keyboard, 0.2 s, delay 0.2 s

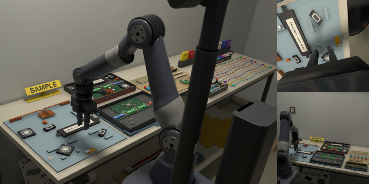R -153 715 1109, 1 100 0, 74 0 -67, 32. Base. Camera 809, 5 44 90, 99 -10 0

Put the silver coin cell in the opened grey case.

> a34 f2 s42
